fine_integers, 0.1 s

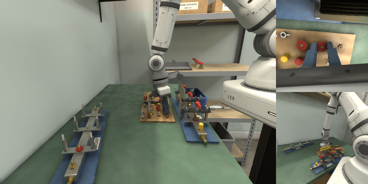R 370 -190 27, -19 8 -98, 18 98 4, 21. Base. Camera 643 373 320, -23 -92 -31, -97 25 -3
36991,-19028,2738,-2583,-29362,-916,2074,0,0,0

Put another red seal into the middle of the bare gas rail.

36936,-19101,3517,-2590,-29362,-917,0,6,0,0
